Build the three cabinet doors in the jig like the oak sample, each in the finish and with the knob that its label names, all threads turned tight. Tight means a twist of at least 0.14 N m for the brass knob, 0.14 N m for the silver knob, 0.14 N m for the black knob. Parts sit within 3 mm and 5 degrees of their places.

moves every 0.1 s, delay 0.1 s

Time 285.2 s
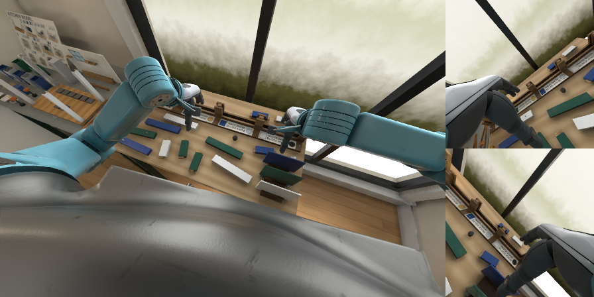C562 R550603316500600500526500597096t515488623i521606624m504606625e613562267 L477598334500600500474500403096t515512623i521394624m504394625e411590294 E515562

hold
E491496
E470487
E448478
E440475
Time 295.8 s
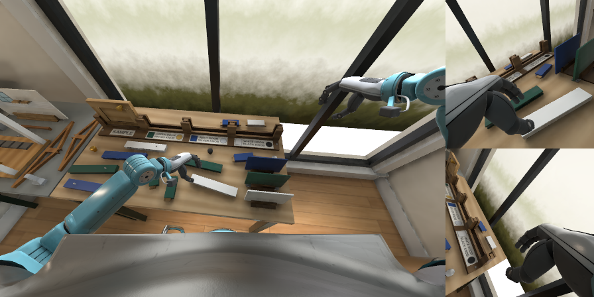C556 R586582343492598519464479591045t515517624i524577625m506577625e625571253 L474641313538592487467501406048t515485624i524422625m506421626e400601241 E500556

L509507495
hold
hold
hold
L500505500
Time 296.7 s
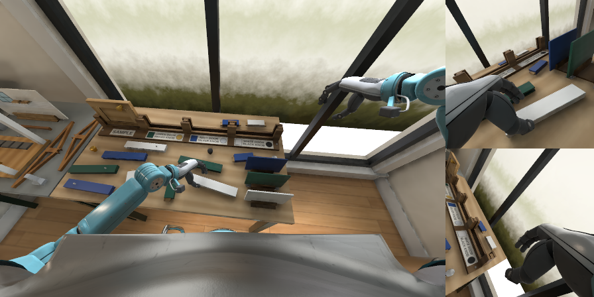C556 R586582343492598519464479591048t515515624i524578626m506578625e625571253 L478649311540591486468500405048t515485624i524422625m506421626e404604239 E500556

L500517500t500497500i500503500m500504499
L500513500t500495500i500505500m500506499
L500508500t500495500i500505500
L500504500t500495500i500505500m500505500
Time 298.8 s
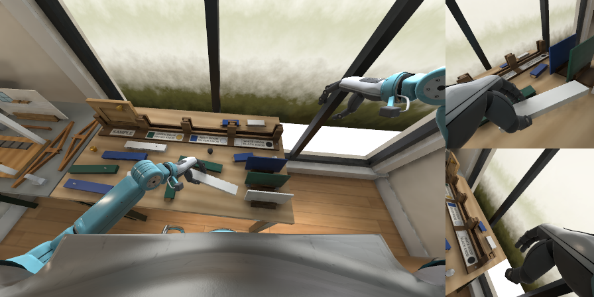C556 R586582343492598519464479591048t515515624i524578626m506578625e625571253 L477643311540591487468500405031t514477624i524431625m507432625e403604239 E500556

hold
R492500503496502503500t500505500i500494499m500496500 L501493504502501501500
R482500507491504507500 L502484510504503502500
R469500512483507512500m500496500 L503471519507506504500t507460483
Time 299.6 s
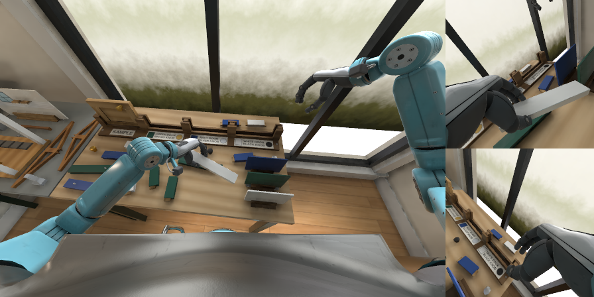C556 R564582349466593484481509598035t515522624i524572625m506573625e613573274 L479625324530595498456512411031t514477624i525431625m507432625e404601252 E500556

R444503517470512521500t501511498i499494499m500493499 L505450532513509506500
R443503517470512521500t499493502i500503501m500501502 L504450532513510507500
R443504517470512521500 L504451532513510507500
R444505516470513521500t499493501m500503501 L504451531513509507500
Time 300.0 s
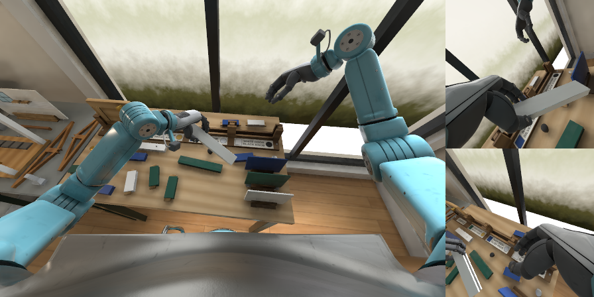C556 R539582355436563457488547587026t516528624i523569625m506569625e595573291 L480604338520597513442522422031t515477624i525431625m507432625e405594269 E500556

R445506514471512521500 L504451531512509507500
R448507509477510518500 L504453530512509507500
R453509504483507515500 L503456528512508506500
R461510497491503511500 L502467521509506504500
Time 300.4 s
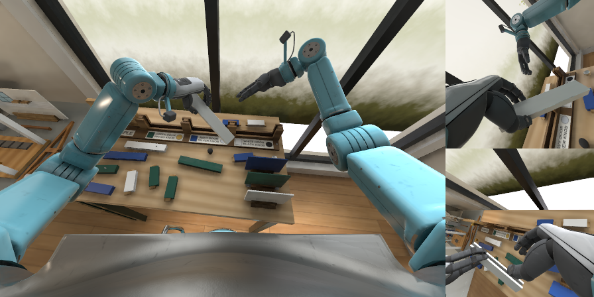C556 R516583360416524451482573566033t515523624i523571626m506571626e577573298 L482584352513595528430528435031t515477624i525431625m507432625e409583285 E500556

R469510492497500508500 L502478514506504503500
R478508492501499505500 L501489507
R486506494
R493503497501500501500
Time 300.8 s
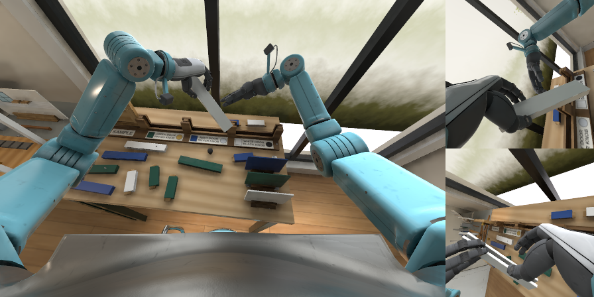C556 R503586357414513450475574563033t515523624i523571626m506571626e569578297 L482575357511593534425530441031t515477624i525431625m507432625e411577291 E500556

hold
hold
hold
R497500496
R492500493 Lt507460484i496521493
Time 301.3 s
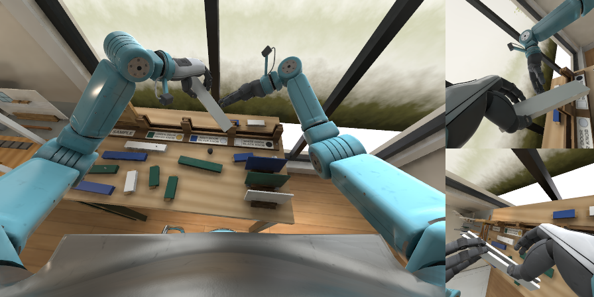C556 R502587357414512450474573563033t515523624i523571626m506571626e568579296 L482575357511593534426530440031t515477624i525431625m507432625e411577291 E500556

R487500490500501500500
R485500489t500503500i500497500m500497500e501510493
R487501491500501500500t500505500i500495500m500494500e501507495
R492501495i500495500
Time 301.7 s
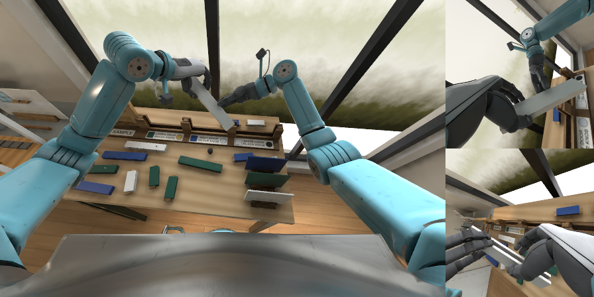C556 R497586353413513451475573563031t515524624i523570626m506570626e568582294 L482575357511593534426530440031t517477624i523430625m507433625e411577291 E500556

R496500498t500504500i500494500m500494500
Rt500504500i500494500m500494500
R500500500i500494500m500494500
Rt500504500i500494500m500494500
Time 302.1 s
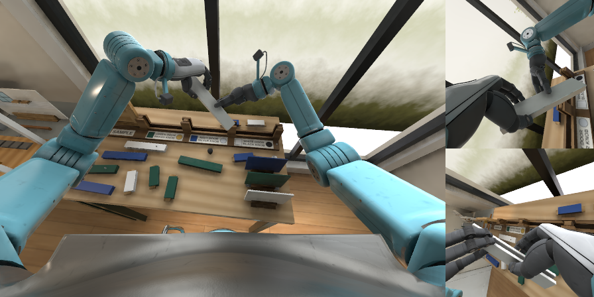C556 R495587352413513452475573563019t515529624i523563626m506562626e568583293 L482575357511593534426530440031t517477624i523430625m507433625e411577291 E500556

Rt500499500i500499499m500499499
Rt501508498i500496498m500496498 Lt504460483
Rt502516495i499493497m500493496
Rt502522492i498489496m499490495
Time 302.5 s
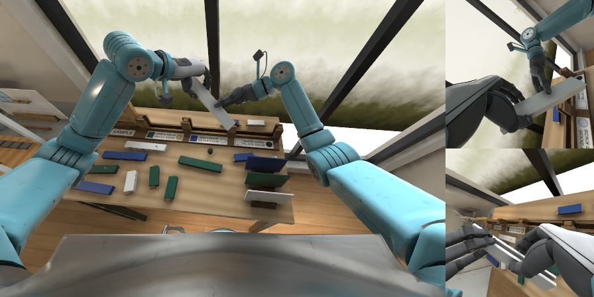C556 R495587352413513452475573563015t515530624i524561625m506560625e568583293 L482575357511593534426530440031t517477624i522430625m507433625e411577291 E500556

hold
Rt502520493m499490495 Lt501479494i500511497m499510496
Ri498489496 Lt500501500i500501500m500501500
Rm500490496 Li500499500m500499500
Lt500501500i499499500m500498500
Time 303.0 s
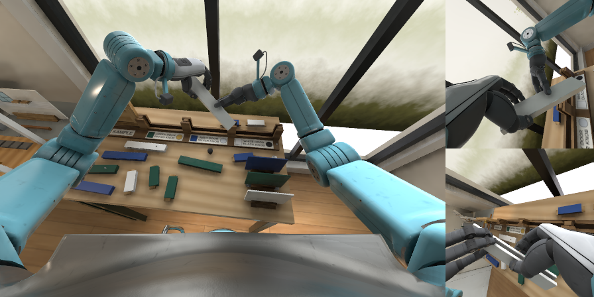C556 R495587352413513452475573563013t515531624i523560625m506560625e568583293 L482575357511593534426530440033t517479624i523429625m506433625e411577291 E500556

Lt500501500i499498500m500497500
Lt500502500i500497500m500497500
L500496499t499508500i500491500m500491500
L499491497t499507500i501492500
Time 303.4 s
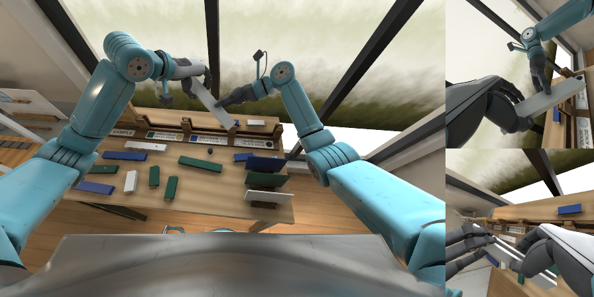C556 R495587352413513452475573563013t515532624i523560625m507560625e568583293 L482575357511593534426530440038t517481624i522426626m506429625e411577291 E500556

L498482493t499504500i501496500
L496473490t499500500i501501500m500498500
R504500501502500498500 L492470488
R511500503506499493500 L486473488499498500500
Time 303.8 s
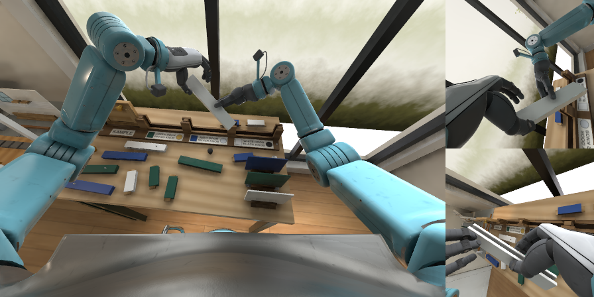C556 R496587352413513452476573563013t515531624i523560625m507560625e568583293 L481566354511593534426531440050t516486624i523421626m506422625e410574293 E500556

R522501507512498486500 L475485489498495499500
R534501510518497478500 L462500491497492498500t500499500
R543503513523496473500 L451512493496490498500
R546506514525495471500 L446518494495489498500
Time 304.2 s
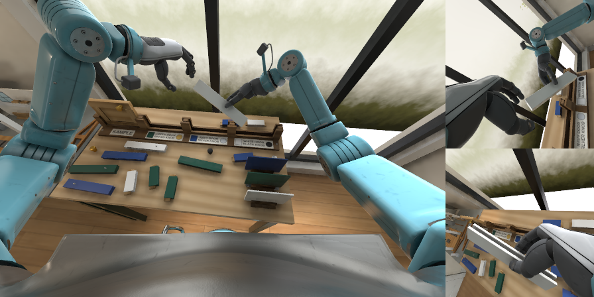C556 R507589355422543455490563577013t515531624i523560625m507560625e573580295 L468562350510594532432530433049t515485624i524422626m506422625e403571290 E500556

R548510514526494471500 L445520495495489498500
R548513514527494472500 L445521495495489498500e471507464
R546516513527494474500 L444520495495489498500
R543517512526494475500 L445520494494489498500
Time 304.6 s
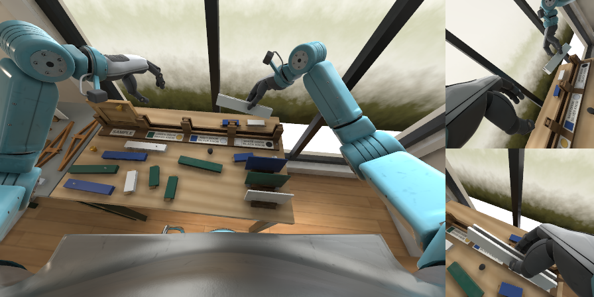C556 R528595362452584475503530595013t515531624i523560625m507560625e586575294 L445571347508596527444527421048t515485624i524422626m506422625e389574276 E500556

R536515509522495479500 L446520495495489498500
R526511506515496485500 L448519495495489498500
R515506504509498491500 L456516496496491498500
R506503502 L468512497497493499500
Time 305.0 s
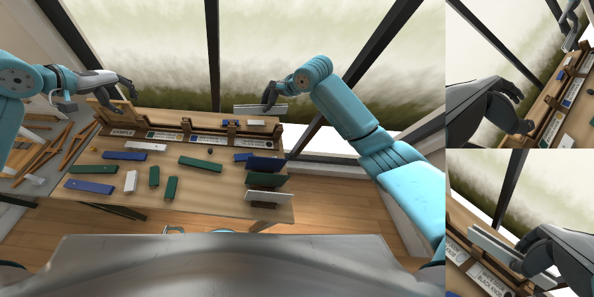C556 R543601367478598498501502600013t515531624i523560625m507560625e595576288 L423579345508597521458523412048t515485624i524422626m506422625e379573260 E500556

L482507498
L493503499499498500500
hold
L500500500
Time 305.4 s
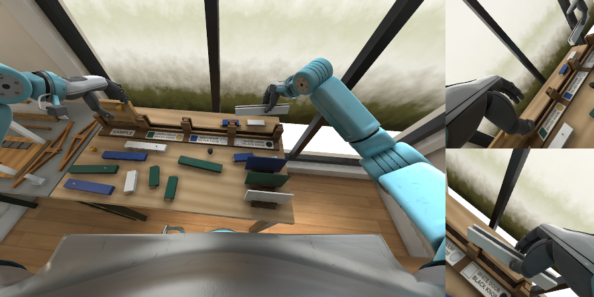C556 R544602367480598500501500600013t515531624i523560625m507560625e596577287 L416581344508598519463521409048t515485624i524422626m506422625e376572255 E500556

hold
B501501499
B507507492
B517517481
B525526471
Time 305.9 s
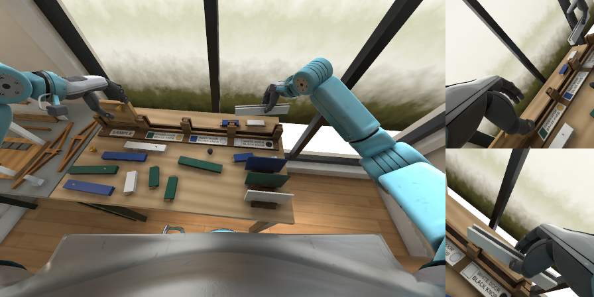C556 R543601367479598500501500600013t515531624i523560625m507560625e596577288 L416581344508598520463521409048t515485624i524422626m506422625e376572256 E500556

B527528469
B522522475
B512511487
hold
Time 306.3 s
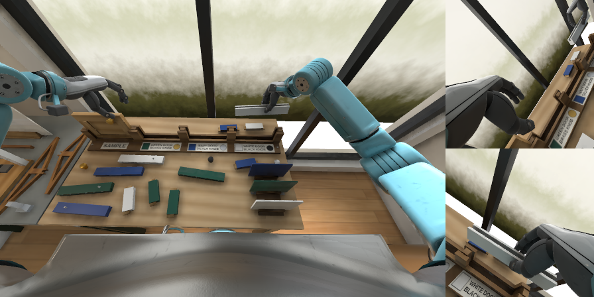C556 R544602367480598500501500600013t515531624i523560625m507560625e597577286 L416582344508598519463521409048t515485624i524422626m506422625e377572254 E500556

hold
hold
hold
hold
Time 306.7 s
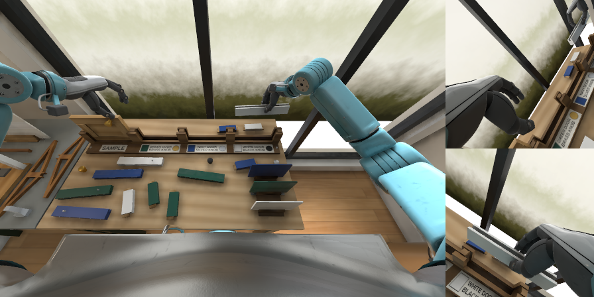C556 R544601367479598500501500600013t515531624i523560625m507560625e596577287 L416581344508598519463521409048t515485624i524422626m506422625e376572255 E500556

hold
hold
hold
hold
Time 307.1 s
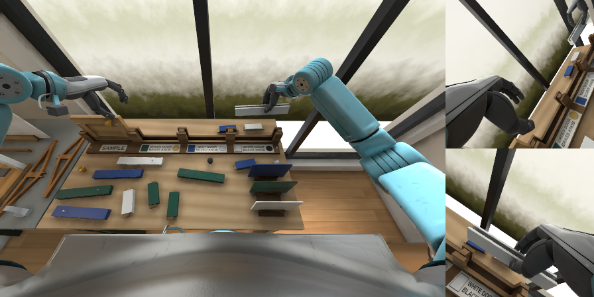C556 R544602367479598500501500600013t515531624i523560625m507560625e596577287 L416581344508598519463521409048t515485624i524422626m506422625e376572255 E500556

R500504500e497508500 L500504500e498501499
R500512500e493521500 L500512500e495504499
R500522500e492531500 L500521501e493510498
R500526501e492535500 L500526501e494514498
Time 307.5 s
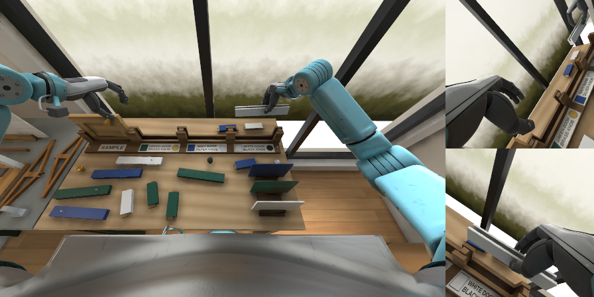C556 R544602366479598500501500600013t515531624i523560625m507560625e595578286 L416582343508598519463521409048t515485624i524422626m506422625e375570254 E500556

R500526501t501520493i499490497e492534500 L500526500e494514497
R500523500e493532500 L500523499e494512497
R500517499e494529502 L500517499e494510499
R500509499e494523503 L500510500e494505500
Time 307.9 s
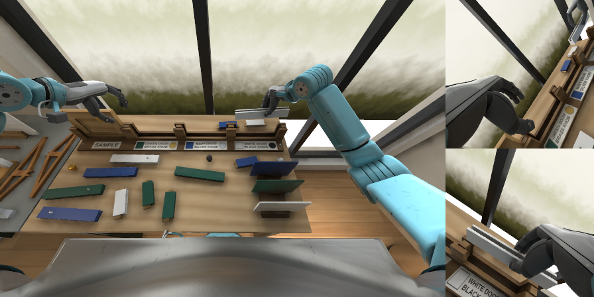C556 R544604364479598500501500600013t515531624i524560625m507560625e592583283 L416583340508598519463521409048t515485624i524422626m506422625e373566250 E500556

Re495512502 L500502500
hold
hold
hold
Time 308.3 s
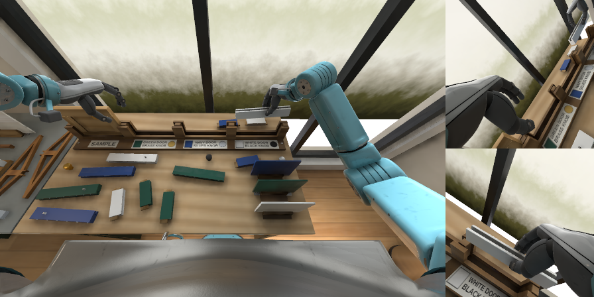C556 R544601362479598500501500600013t515531624i524560625m507560625e590585283 L416581339508598519463521409048t515485624i524422626m506422625e371564249 E500556

hold
R501506500500500502500
R501513500501500504500
R502518500502500507500
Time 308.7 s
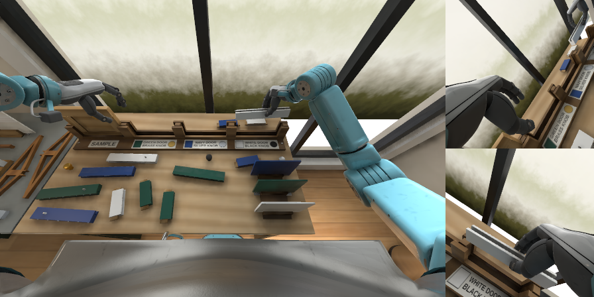C556 R544603362478597500501500600013t515531624i524560625m507560625e590586282 L416581339508598519463521409048t515485624i524422626m506422625e371564249 E500556

R502519500502500509500
R502514500502500508500
R501507501501499506500
R500503501
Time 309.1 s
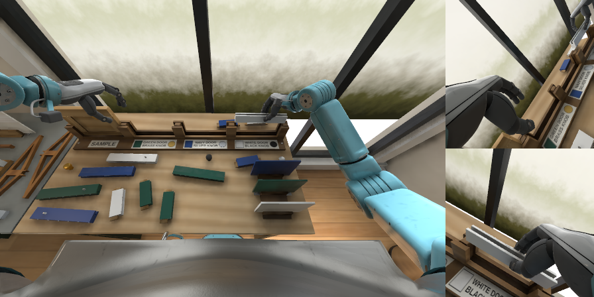C556 R544609363467594503500497600013t515531624i524560625m507560625e592590277 L416581339508598519463521409048t515485624i524422626m506422625e371564249 E500556

R500501500500500502500
hold
R500500500
hold
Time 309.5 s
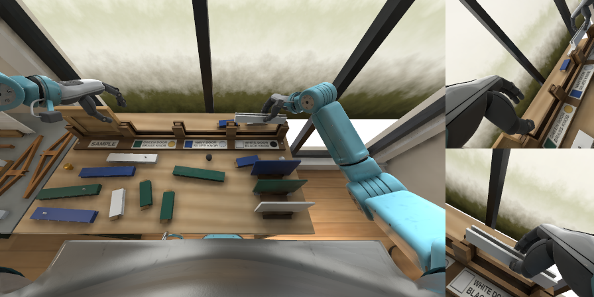C556 R544610363465593503500497600013t515531624i524560625m507560625e592591276 L416581339508598519463521409048t515485624i524422626m506422625e371564249 E500556

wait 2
R500500500
R500501500
R500503500
R500504500501500500500
R501505500t503520493
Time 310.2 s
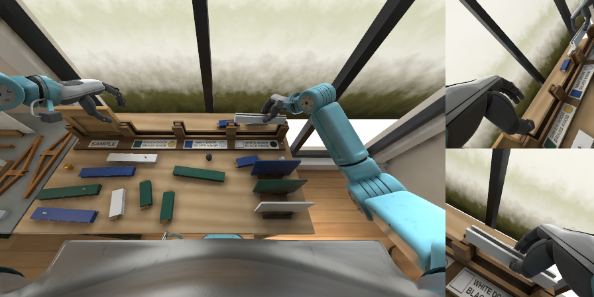C556 R544611363465594503500497600013t515531624i524560625m507560625e592591276 L416581339508598519463521409048t515485624i524422626m506422625e371564249 E500556

R501506500
R501508500
R501508500
R501506500500500499500
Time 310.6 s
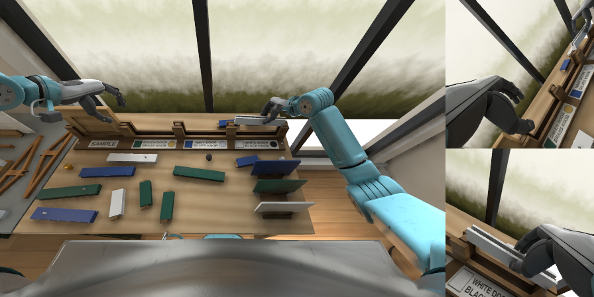C556 R544614363465594504500496600013t515531624i524560625m507560625e592592274 L416581339508598519463521409048t515485624i524422626m506422625e371564249 E500556

R501503500
R501503500500500497500
R500503500500500496500
R499503501
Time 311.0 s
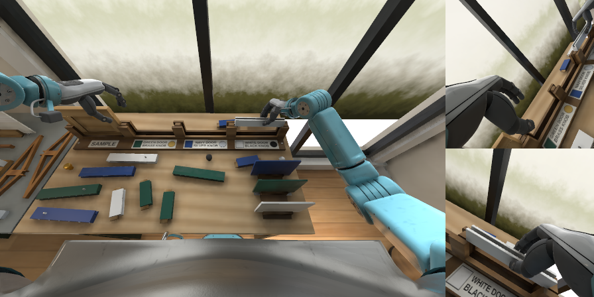C556 R545616363468595504500496600013t515531624i524560625m507560625e592592274 L416581339508598519463521409048t515485624i524422626m506422625e371564249 E500556

R499502500
R500501500500500499500
hold
R500500500
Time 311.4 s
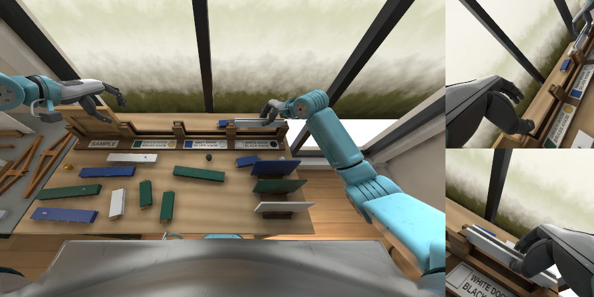C556 R544616363470595503500496600013t515531624i524560625m507560625e591592274 L416581339508598519463521409048t515485624i524422626m506422625e371564249 E500556

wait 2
R500501500
R500504500
R500511500
R500518500
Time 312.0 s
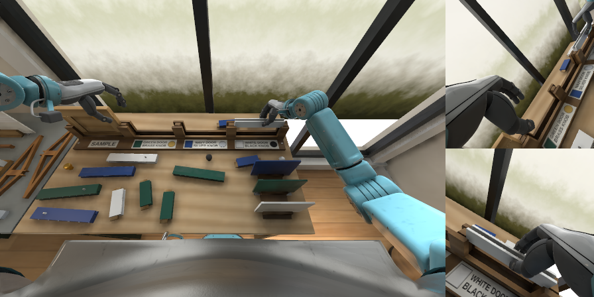C556 R544617363470595503500496600013t515531624i524560625m507560625e591593274 L416581339508598519463521409048t515485624i524422626m506422625e371564249 E500556

R500521500
R500522500
R500520500
R500518500
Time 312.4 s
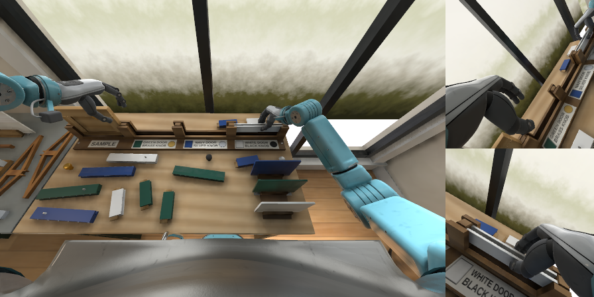C556 R544625363470595503500496600013t515531624i524560625m507560625e590595272 L416581339508598519463521409048t515485624i524422626m506422625e371564249 E500556

R500514500
R500510500
R500507500
R500506500
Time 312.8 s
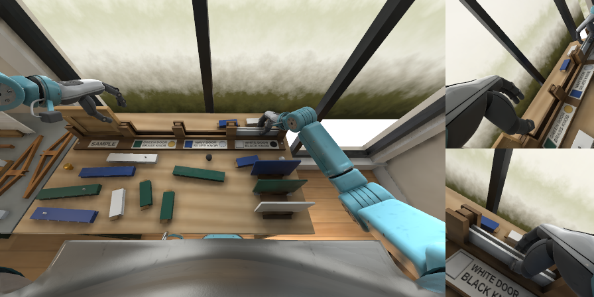C556 R544632363470595503500496600013t515531624i524560625m507560625e589596271 L416581339508598519463521409048t515485624i524422626m506422625e371564249 E500556

R500504500
R500503499
hold
hold
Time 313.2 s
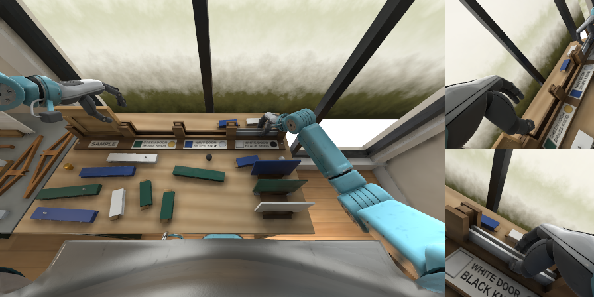C556 R544633363470595504500496600013t515531624i524560625m507560625e589596271 L416581339508598519463521409048t515485624i524422626m506422625e371564249 E500556

R500502499t501511497i499495498m499495498
Rt500501500i500499500m500499500
Rt500499500i500501500m500501500
Rt500499500i500502500m500502500
R500501500t500499500i500503500m500503500
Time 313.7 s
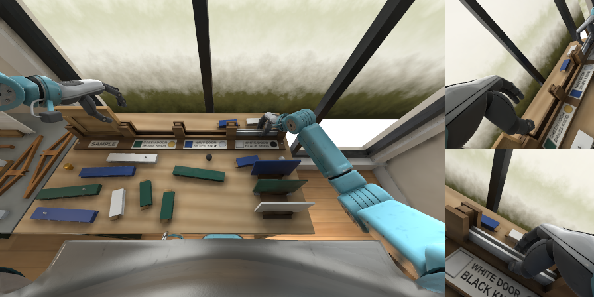C556 R544633363470595504500496600016t515529624i524561626m507560625e589597271 L416581339508598519463521409048t515485624i524422626m506422625e371564249 E500556

Rt500498500i500503500m500504501
R500496499t500497500m500504501
R500490499m500504501
R500480499500499500500t501500500i500502500m500504500
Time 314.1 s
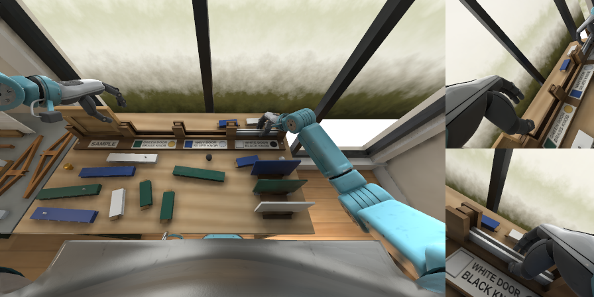C556 R544632363470595503500496600022t515527624i524564625m507564625e589596271 L416581339508598519463521409048t515485624i524422626m506422625e371564249 E500556

R499473497501498500500t501500500i500503500m500503500
R495474494502492500500t500494500i500509500m500508500
R490481490504485500500t500489500i500513500m500512500
R484490485507476499500
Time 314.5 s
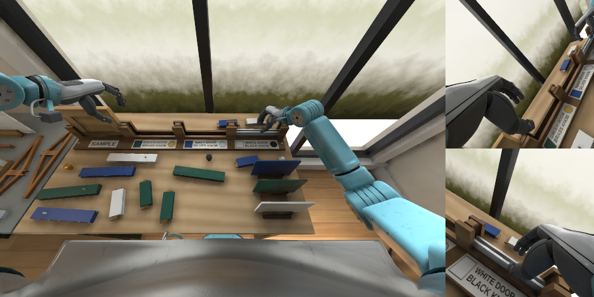C556 R543622361470595503492494599030t515524624i524570626m507570625e591594272 L416581339508598519463521409048t515485624i524422626m506422625e371564249 E500556

R479498480509469499500t500493500
R477503478510465499500
R477504478510464499500
R476503478511463499500
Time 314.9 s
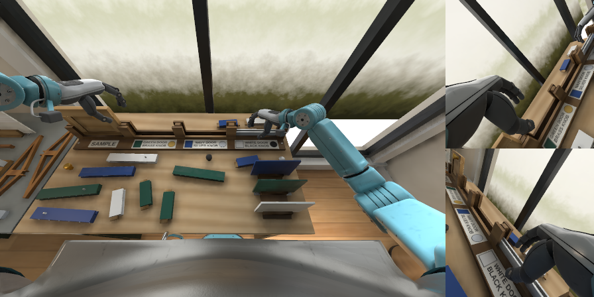C556 R534621353470595502449482584048t515516624i524578625m507578625e596592270 L416581339508598519463521409048t515485624i524422626m506422625e371564249 E500556

R476503478511463499500
R476504478510463499500
R475504478510463499500
R475503478511463499500
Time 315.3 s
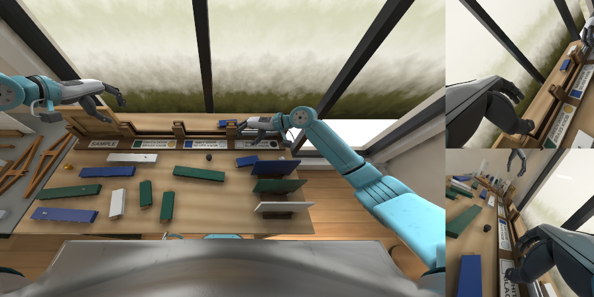C556 R524623343471596501414474543048t515515624i524579625m507578625e596591273 L416581339508598519463521409048t515485624i524422626m506422625e371564249 E500556

R476503477511463499500
R476503477511464499500
R476504478511464499500
R476504478510463498500
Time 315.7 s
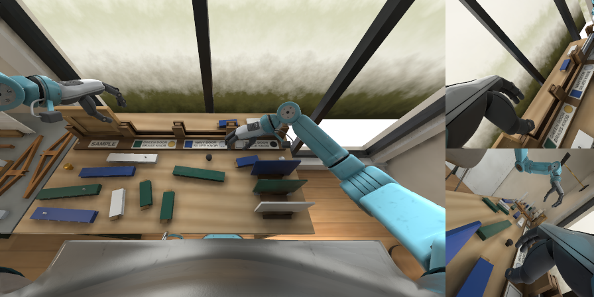C556 R514624333472596502405472489048t515515624i524579625m507578625e589590279 L416581339508598519463521409048t515485624i524422626m506422625e371564249 E500556

R476503478510463498500
R476503478511464499500
R476504478511464499500
R476504478511464498500
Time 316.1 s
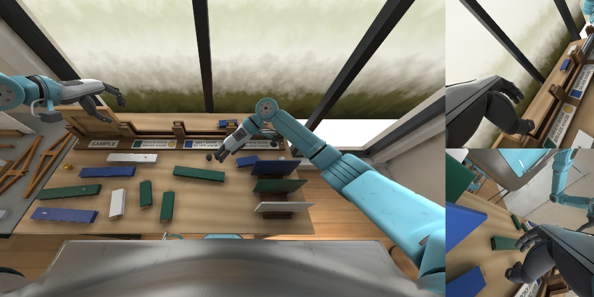C556 R504626324473596502424480438048t515515624i524579625m507578625e579587286 L416581339508598519463521409048t515485624i524422626m506422625e371564249 E500556

R476503478510464498500
R477503478510465498500
R479503480509468499500
R484503485507475499500
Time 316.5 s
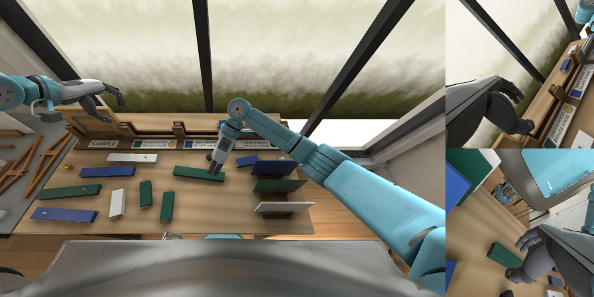C556 R494627315474597503465494406048t515515624i524579625m507578625e565584292 L416581339508598519463521409048t515485624i524422626m506422625e371564249 E500556

R489502490505484499500
R495501495503492500500
hold
hold
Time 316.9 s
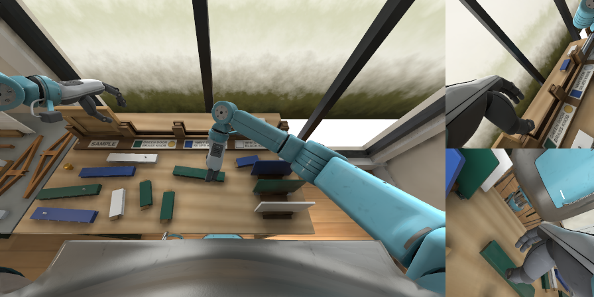C556 R490628311474596504486500401048t515515624i524579625m507578625e558582293 L416581339508598519463521409048t515485624i524422626m506422625e371564249 E500556

hold
R500504501
R499510501
R499517501
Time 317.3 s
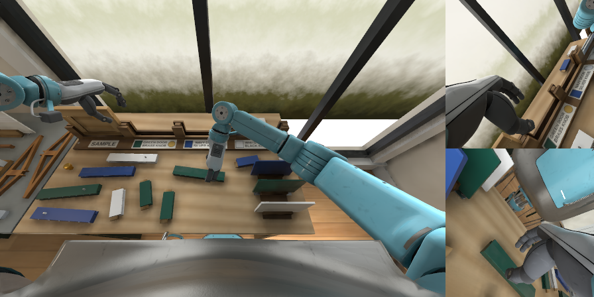C556 R490629311474596504486500401048t515515624i524579625m507578625e558582293 L416581339508598519463521409048t515485624i524422626m506422625e371564249 E500556

R499521502500500499500
R500520501
R500517500t500503500i500497500m500497500
R500513500t500506500i500495500m500495500
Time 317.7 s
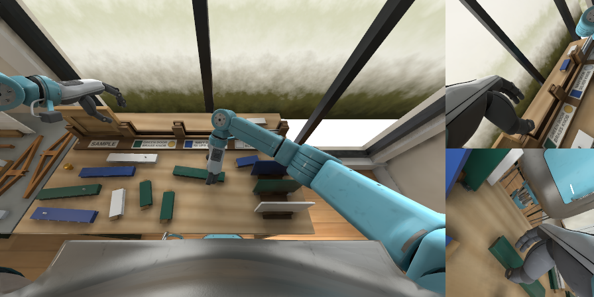C556 R490637312475597503486500401048t515515624i524578625m507578625e556584292 L416581339508598519463521409048t515485624i524422626m506422625e371564249 E500556

R500508501i500495500m500495500
R500504500t500505500i500495500m500495500
R500501500t500504500i500495500m500495500
Ri500495500m500495500
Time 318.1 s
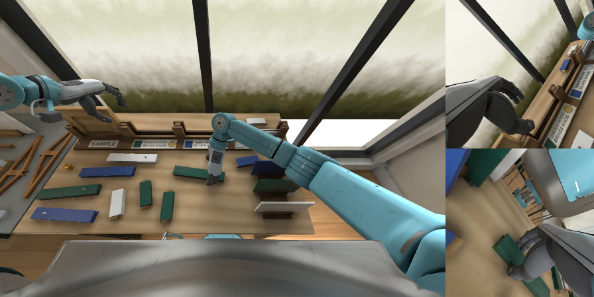C556 R489640312474597503486500401037t515521624i524573626m507573625e555585291 L416581339508598519463521409048t515485624i524422626m506422625e371564249 E500556

Rt500499500i500494500m500499500
Ri500494500
Ri500496500
Rt501517496i499493498m499491497
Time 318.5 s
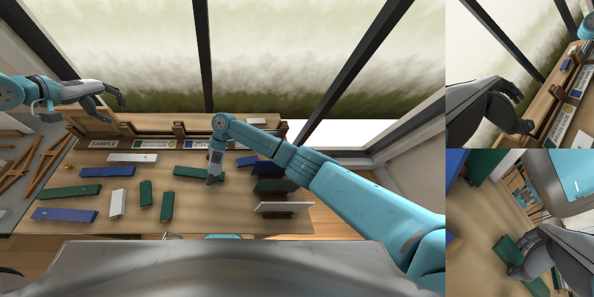C556 R489640312474597503486499401036t515520624i524569626m507571626e555585291 L416581339508598519463521409048t515485624i524422626m506422625e371564249 E500556

R500500501t503533490i498486495m499484494
R500495501t505543483i497480493m499479492
R500488500
R500478500t503535487i498484495m499483493
